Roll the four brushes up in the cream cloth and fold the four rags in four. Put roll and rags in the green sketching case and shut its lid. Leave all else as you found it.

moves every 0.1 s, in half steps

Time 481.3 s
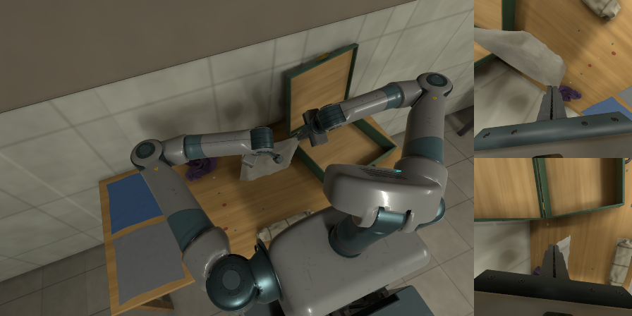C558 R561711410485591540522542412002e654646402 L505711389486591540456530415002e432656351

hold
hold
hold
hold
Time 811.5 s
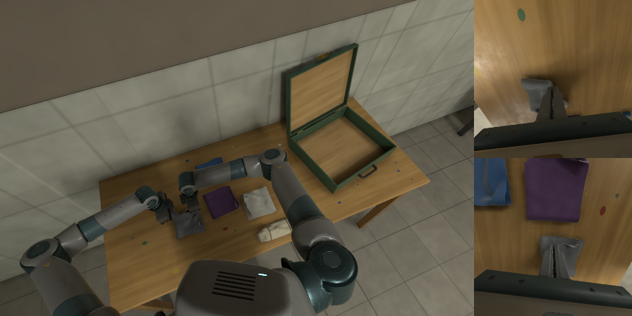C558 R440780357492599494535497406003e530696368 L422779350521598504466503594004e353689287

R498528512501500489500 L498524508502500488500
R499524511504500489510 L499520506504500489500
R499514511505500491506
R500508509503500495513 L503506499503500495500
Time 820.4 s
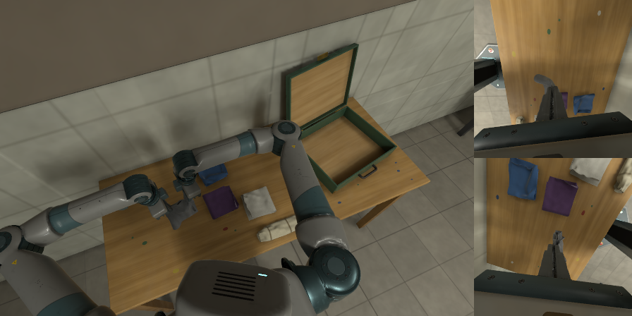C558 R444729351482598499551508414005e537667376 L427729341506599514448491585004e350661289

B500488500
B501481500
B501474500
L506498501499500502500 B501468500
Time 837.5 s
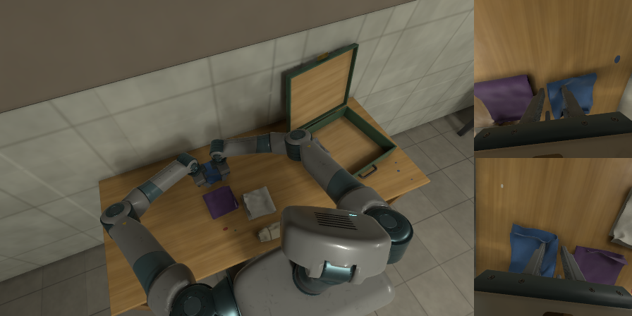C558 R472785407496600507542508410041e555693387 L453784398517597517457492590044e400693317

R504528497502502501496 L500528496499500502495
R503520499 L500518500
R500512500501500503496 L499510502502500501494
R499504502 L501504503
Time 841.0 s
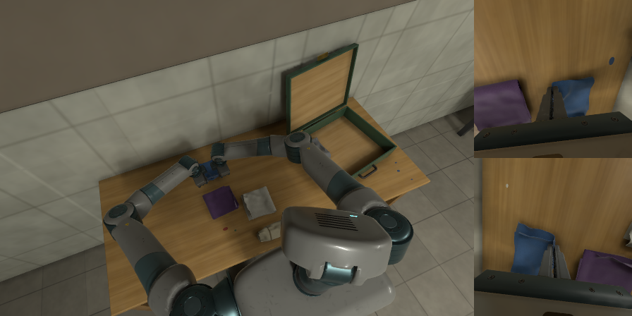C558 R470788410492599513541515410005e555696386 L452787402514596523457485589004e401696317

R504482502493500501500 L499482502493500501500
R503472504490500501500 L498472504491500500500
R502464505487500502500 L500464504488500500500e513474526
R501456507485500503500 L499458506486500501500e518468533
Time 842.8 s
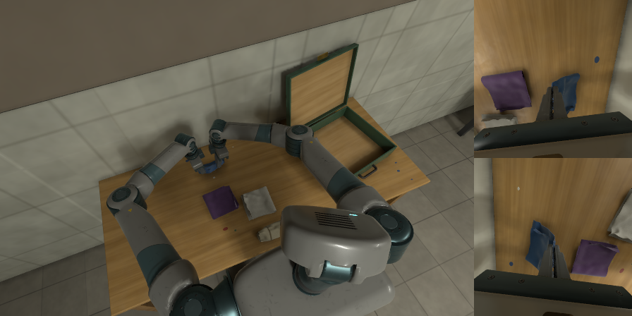C558 R468770415489599494542499409005e555688388 L450770407512599505458501591004e407684327

R500426512e492458510 L500426509496500500500
R501420510495498502500e492456510 L501420507495498502500
R503416499495498502500 L505418496495498502500
R510416482495496502500 L510416478496498500500
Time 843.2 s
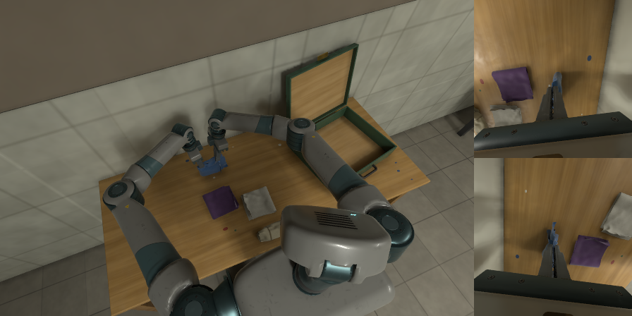C558 R468757416488599491543497410005e555681391 L450757408512599503457503590004e406678329

R517414466 L517416461496496500500
R522416452498494499500 L521416450498496499500e474456486
R524414447498494499500 L524416445498494499500e473456483
R524416445496494498500 L526416441e475454484
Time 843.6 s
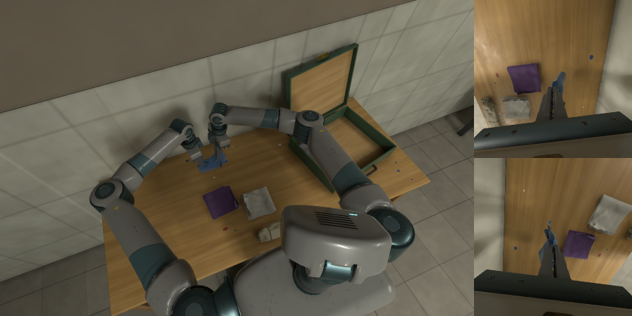C558 R471743409488599490546497411005e561675394 L453743400513599503454503589004e401670326

R526424441496494498500 L528424436496494498500
R529436434496494498500 L530438430
R532450424498494499500e534478509 L533452420496496500500
R535464415498494499500e535486508 L535464412497496501500
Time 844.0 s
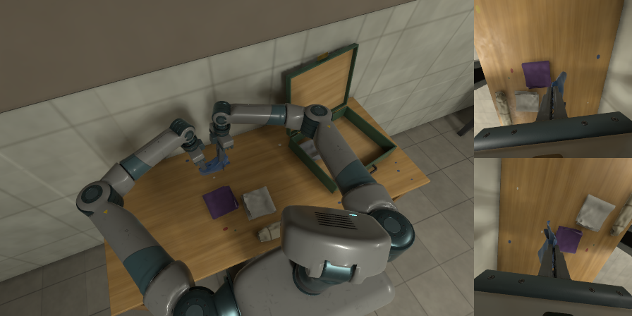C558 R476733399488599489548496413005e567670396 L458733389513599502452504588004e396664321

R537474411498494499500e537488507 L538472407497494501500
R539478408498494499500 L539478405498494499500
R535480415498494499500 L537482411
R531484423 L532486422498496499500
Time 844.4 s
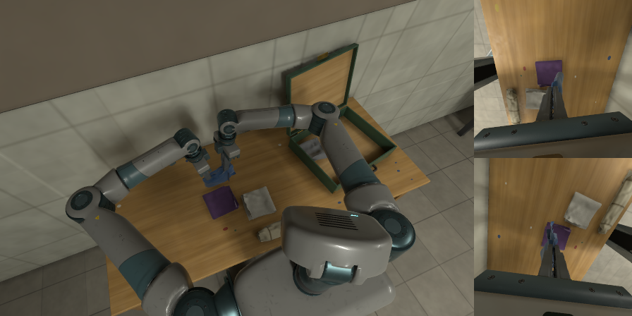C558 R481730385489599489551496414005e573668397 L464729374513599503449504586004e392662316

R524488445 L523490442
L514494467
hold
hold
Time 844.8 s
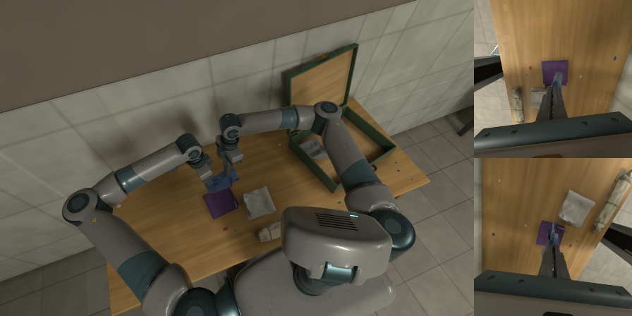C558 R484729379489599488552495414005e575668397 L466728369513599502449505586004e391662315

R502500496 L502500496
hold
hold
hold
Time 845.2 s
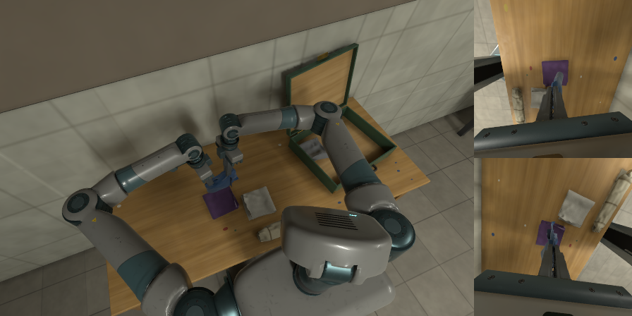C558 R484729379489599488551495414005e575668397 L466728369513599502449505586004e391662315

B500495500
B500488500
B500480500
B500472500
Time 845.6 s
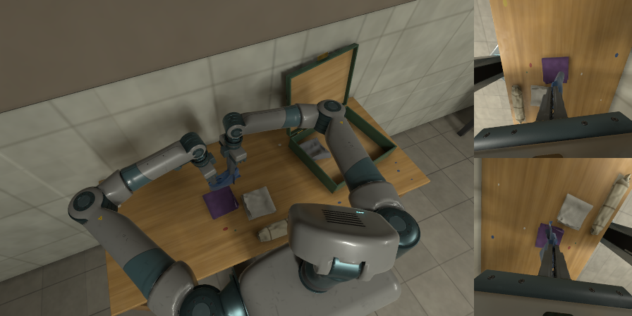C558 R489729381490599488551495414005e580668399 L471729371514599502449505586004e395662316

B500464500
B501458500
B501452500
B500446500
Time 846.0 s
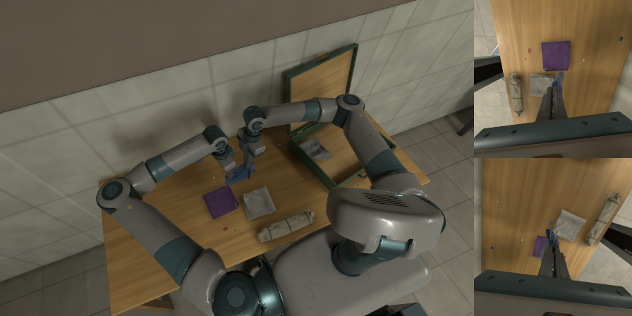C558 R507729388490599488552495414005e596668405 L490729378513599502449505586004e412662323

B500441500
B501437500
B501433500
B500431500
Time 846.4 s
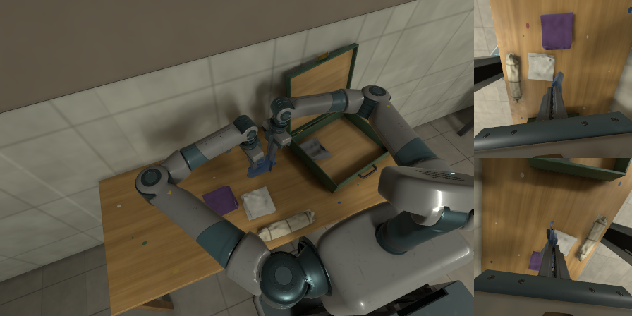C558 R533729398489599488552495414005e622668415 L516729388513599502449505586004e437662333

B500430500
B501429500
B501429500
B500430500
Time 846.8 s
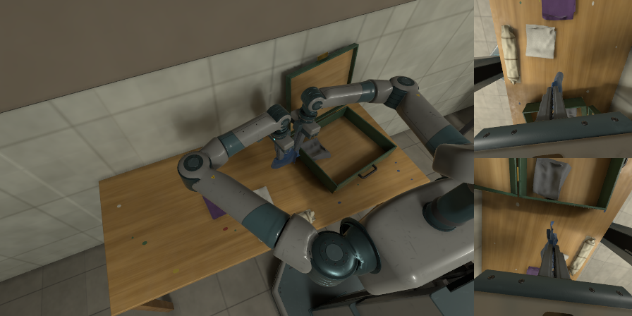C558 R562729409489599488552495414005e650668426 L545729399513599502449505586004e466662343

B500433500
B501436500
B501440500
B500444500
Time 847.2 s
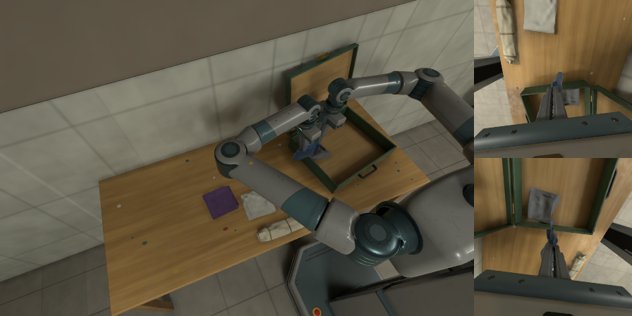C558 R588729419489599487552495414005e677668436 L571729409513599502449505586004e492662354

B500450500
B500456500
B500463500
B500470500
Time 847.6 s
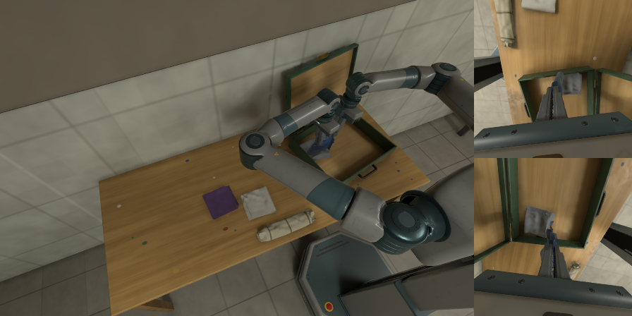C558 R606729426489599487552495415005e695668443 L588729415513599502449505586004e511662361

B501477500
B501485500
B500493500
hold
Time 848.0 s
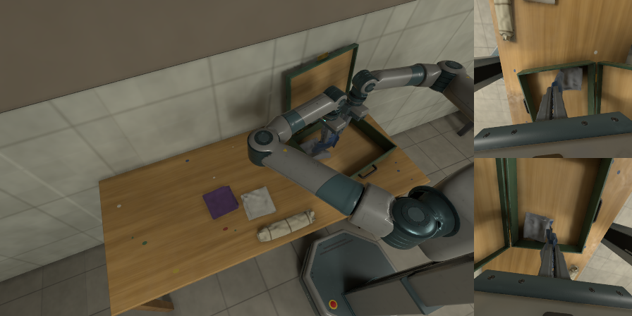C558 R611729428489599487552495414005e702668446 L593729418513599502449505586004e517662363

hold
hold
hold
hold
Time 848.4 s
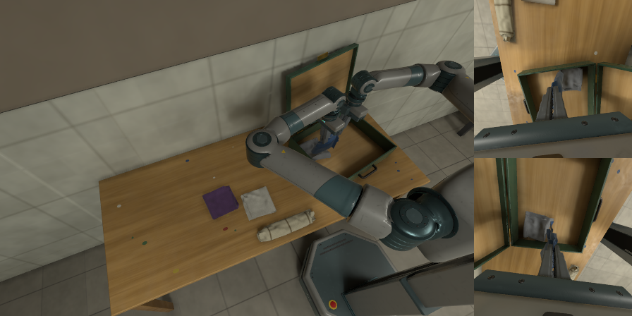C558 R610729428490599488552495415005e701668446 L592729417513599502449505586004e517662363

hold
hold
hold
hold
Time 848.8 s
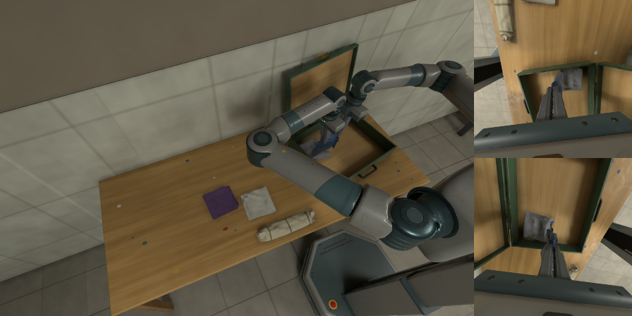C558 R610729428489599488552495414005e702668446 L593729417513599502449505586004e517662363

R507512508502500501500 L507512508502500501500
R514526519503500504500 L513526518503500504500
R521544532506500506500 L519546531503500506500
R524556539507500508500 L523556538505500507500
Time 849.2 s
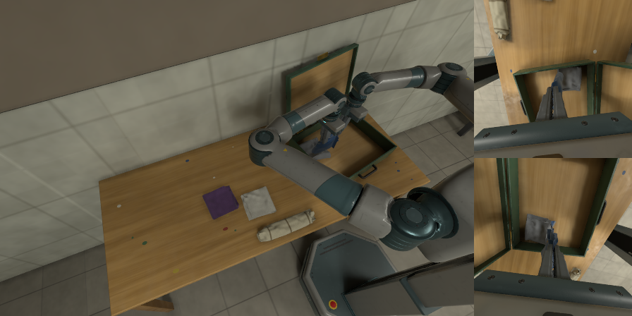C558 R612734431488599489552497414005e704670446 L594734421511599503449503586004e519664366

R523566533 L521566532508500507500
R515570522506500506500 L515570522
R508574511507500504500 L509574509507498504500
R504572502507500504500 L502574501507498504500
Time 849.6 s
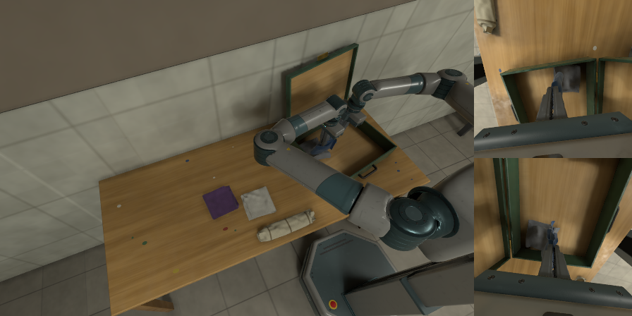C558 R614746435485599492552501414005e709677445 L597745425508599506448499586004e523671369

R507568492507500504500 L504570493507500504500
R510562485 L509564484507500504500
R514554478505502503500 L513556477e505528498
R517550473505502503500 L516550470505500503500e507526499
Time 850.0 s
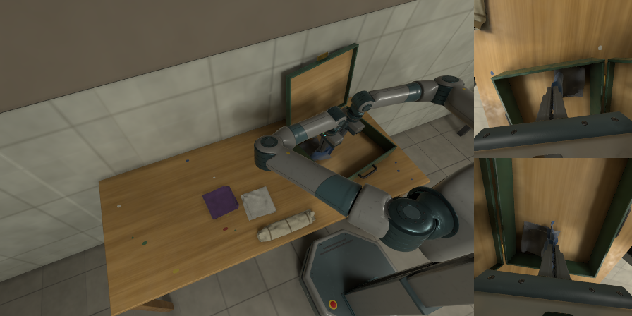C558 R615756433483598495551505414005e711684443 L598756422507599510448495585004e524677368

R520546468504500502500 L519546465e507526499
R523544462 L522544460502500501500e506532497
R526542457498500499500 L524542456498500499500e507538495
R527540455496500498500 L526542457496500498500e509538496
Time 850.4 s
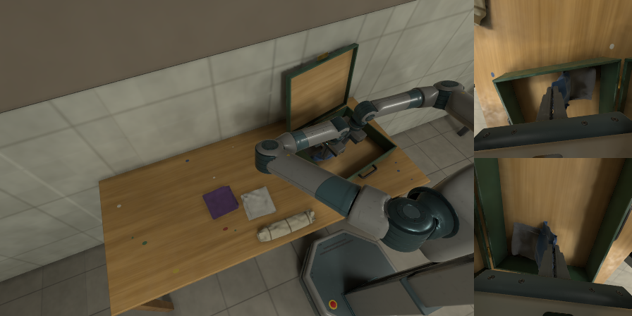C558 R619764427482598496551506414005e714689442 L601764416506599511448494585004e525682368

R528540454 L527542455495500497500e509536496
R529540456495498497500 L527542455495500497500e510530499
R527542455493498496500 L525540454493500496500e509532496
R526542457491498495500 L524540456491500495500
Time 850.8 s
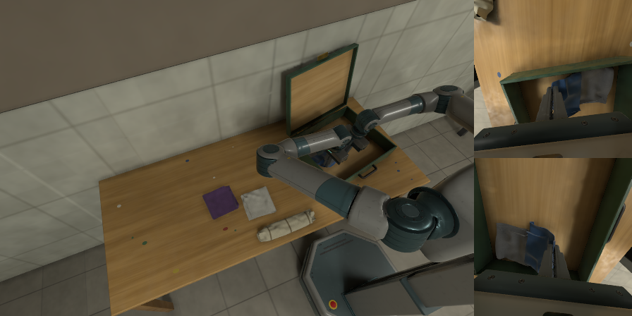C558 R623771420484598493552502414005e717694440 L606771409508599507448498585004e526687367

R525542459489500494500 L523542458489500494500
R524540461488500493500e502520492 L523542458488502493500
R523538462488498493500 L521540461489502494500
R522536464489498494500 L520536463489500494500
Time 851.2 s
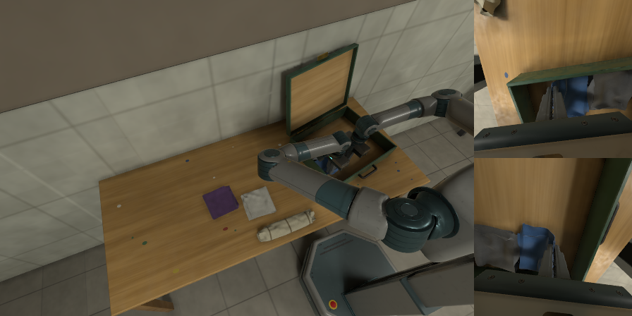C558 R627778414488598486552495415005e718698439 L610778403512599501449505586004e527693366

R520532468489498494500 L518532467491500495500
R517526473492500493500 L516528470491500495500
R514522478494500494500 L513522475493500496500
R512518482 L510516482493500496500
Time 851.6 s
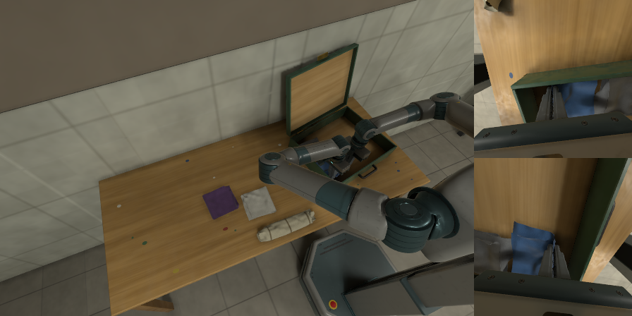C558 R629783410491598482552489415005e718701438 L612782399515599497449511585004e528697365

R508512489496498498500 L507510488
hold
R502500496
hold
hold
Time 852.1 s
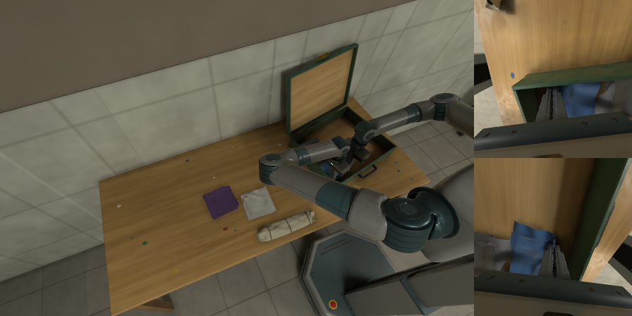C558 R630784409492598481553488416005e718702437 L613784398516599495449512585004e528698364

R502498496500500500509 L499498497500500500510
R504498497498500499510 L500498496498500499506
R505498496496500498505 L503498495
R504496493496500498500 L506498494496500498507
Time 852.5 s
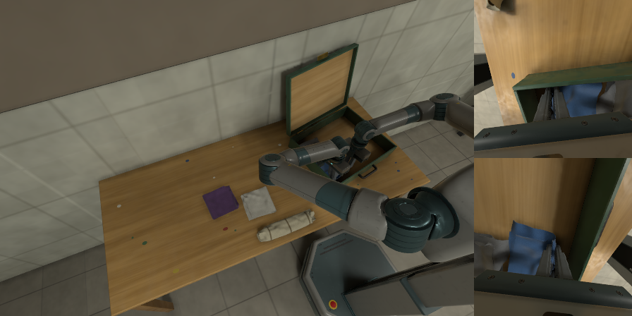C558 R631784408492598480552487416010e718702437 L613784397516599494449513585009e528698364

R504496493495500497506 L507496492495502497500
R505496491495500497510 L505496491495502497509
R506496489493500496500 L506494489493500496500
R507494488493500496500 L507494488493500496500
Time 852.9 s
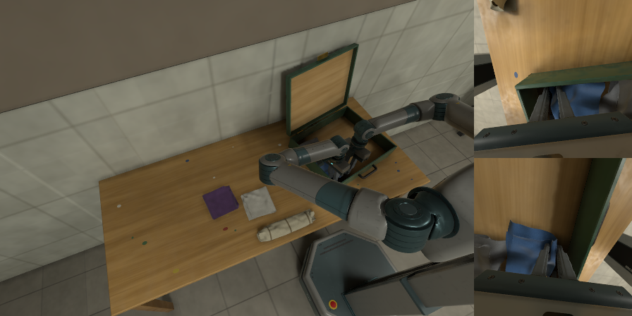C558 R631783407494597476552483416020e718702437 L614783396518598491450517585020e528698364

R509492484489498494500 L509492484489500494500
R511490481488498493500 L511490481488502493500
R510486482488498493500 L511486481486502492500
R509480484489500494500 L509480484488500493500
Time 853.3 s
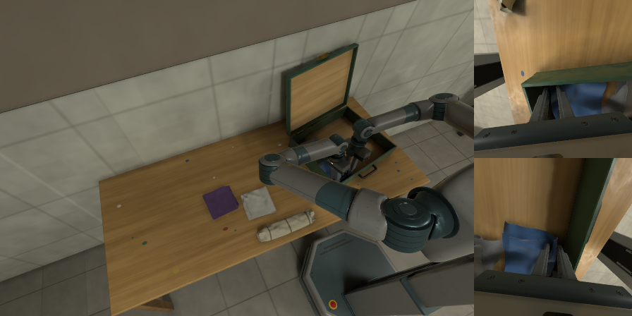C558 R633782404498595470552476418020e717702437 L615782394522596484451525584020e528698364

R505468491494500494500 L505468491
R502456496497500496503 L502456496496500498503
R498444504500500500500 L498444504502500501500
R495434509505500503504 L495434509505500503504e489456512
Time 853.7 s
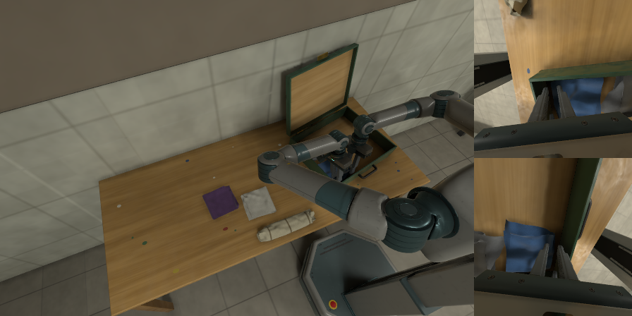C558 R633775404499595469552474419027e716699439 L615774393523596483451527583027e527695365

R492426514507500504500 L492426514509500505500
R490420515511500506503 L490420518511500506503
R489418517511500506500 L490418518511500506500
R489416517512502507507e502446517 L490416518512500507507
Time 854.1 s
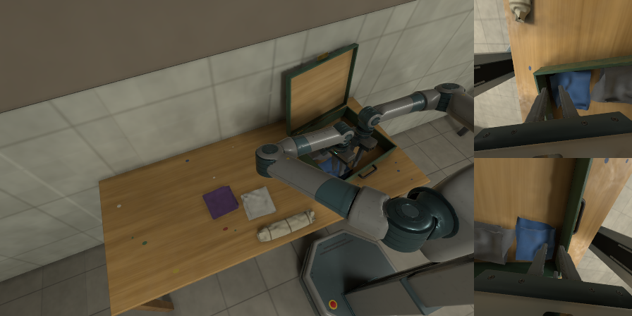C558 R631762407496597474552480417037e717692441 L613762397520597488450520584037e525687367

R489412517515502510500e505442516 L489412517515498510500
R491410516518502512503 L491410516518498512503
R493418512521502512500 L492416514520498513500
R494430511518502510500 L495432509518500510500
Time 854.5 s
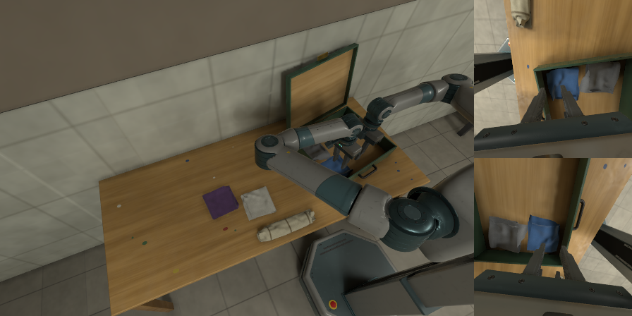C558 R629748410489598485552492415040e718683444 L612748399513599499449508585040e524677369

R497454505512500507500 L497456505512500507500
hold
hold
hold
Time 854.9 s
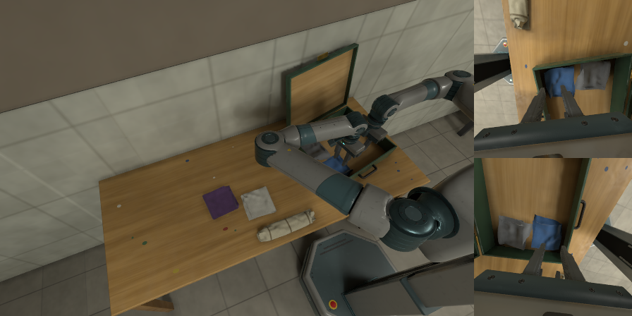C558 R629744411487598488552497415040e718679445 L611744400511599503448503586040e524673370

L501498498
hold
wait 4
R487506511503500499496 L492496493499502502500
R474514527504502497500 L483494486501504503500
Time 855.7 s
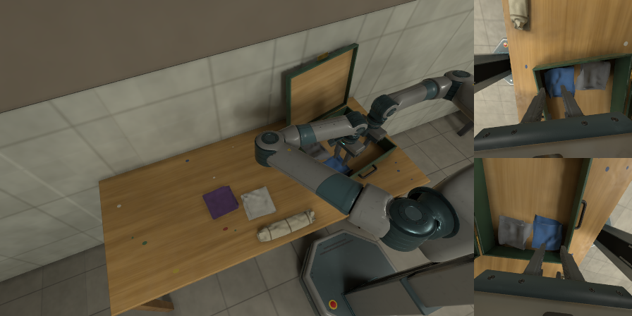C558 R628744412487599489552497415036e718679445 L611743400511599502449504586040e524673370

R459526546507502495495 L470490476500506504500
R448532558510500494495 L461490472500508504500
R441536566512500495495 L457488467500508504500
R438536571512500495495 L457486467502508505503
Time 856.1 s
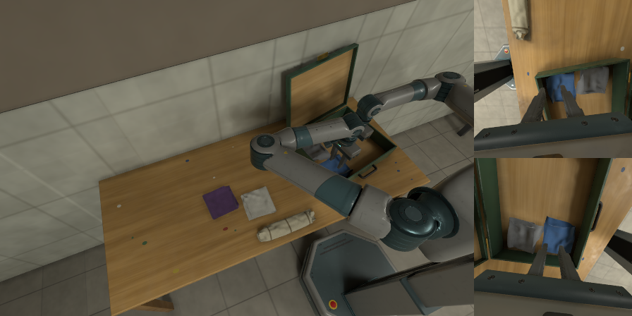C558 R619750421490599493552499415026e710680444 L604742395509600502452502588040e520671366

R438538571512500495495 L457486467501510507500
R439540569512500495495 L458486468501510507500
R448548561512500495495 L460488469499510506500
R457558549510502494495 L463490468499510506500
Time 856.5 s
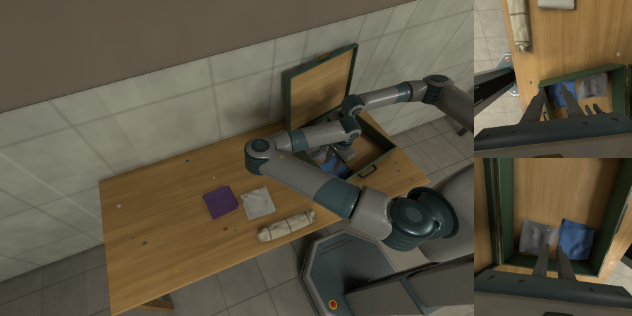C558 R609758432494600499552502415016e699682443 L597740390505600502457500590043e515669360

R466566541507502495495e453524486 L464492469497510505500
R473572533506500497495 L466492470497510505500e482482474
R476576530505500496496 L468494471497510505503
R478576527505500496497 L472494471499508506500
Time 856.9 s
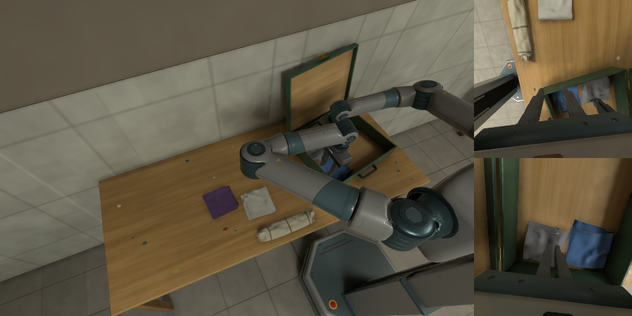C558 R604770438497600501552503414006e691687440 L591739386502600501463500593046e512666355

R484568521504500497497 L479494477499506506500
R489558512 L488496484
R496548507503500499497 L495496493
R501540503502500501500 L500498496499502502500
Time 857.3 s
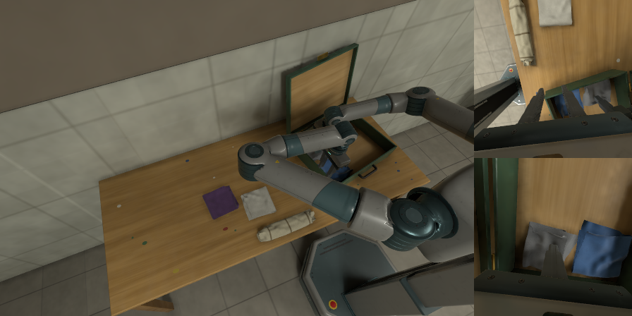C558 R602780440499600502552503415000e686692437 L589739383500600500465500593046e510665353

R503532499
R502524501
R501520498
R501518498
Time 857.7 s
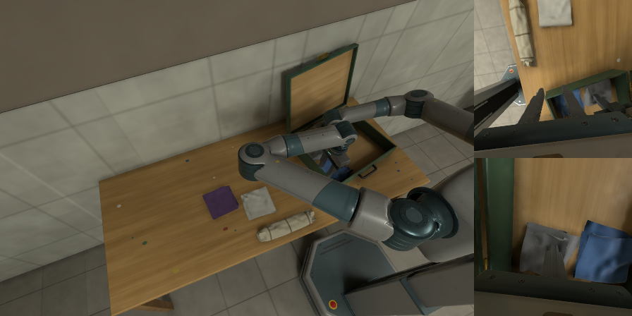C558 R602784441498600503552503415000e686695436 L589739383500600500465500594046e510665353

R500514500
R500510504
R498506508
R495506513
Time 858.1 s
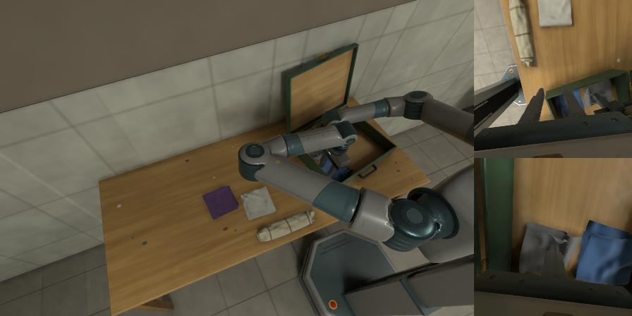C558 R602785441498600503552503415000e685696436 L589739383500600500465500594046e510665353

R494506515
R493506517
R493506517
R493506517
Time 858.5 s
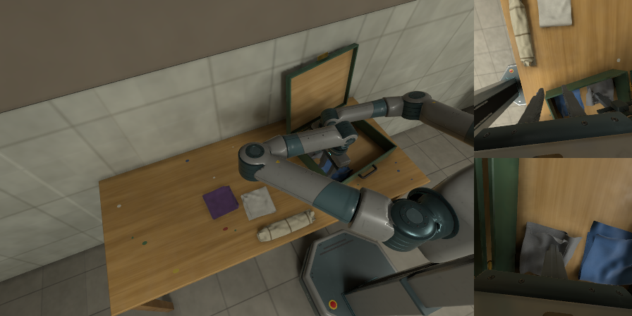C558 R600785444498600502552503415000e683696435 L589739383500600500465500594046e510665353

R494506515
R496506511
R498506508
hold
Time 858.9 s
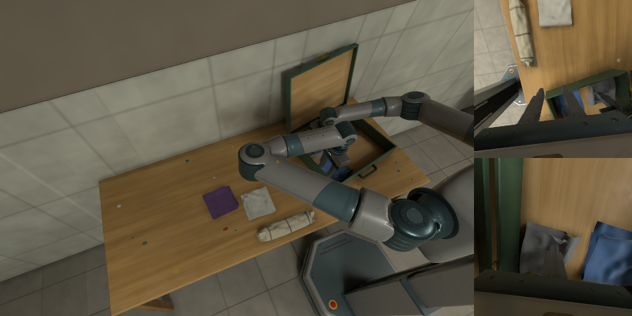C558 R599785445498600502552503415000e682696435 L589739383500600500465500594046e510665353

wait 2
R504500502
R504494502
R506484501e502486505
R507472499502500501510
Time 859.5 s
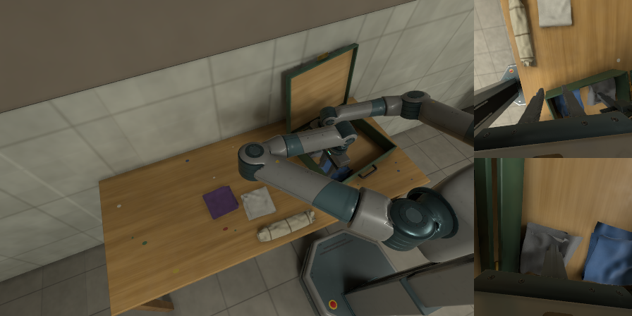C558 R599784446498600503552503415000e682695435 L589739383500600500465500594046e510665353

R512466495500500500508
R518466492500500500507
R527468488498500499500
R537472486496500498520 L503498499
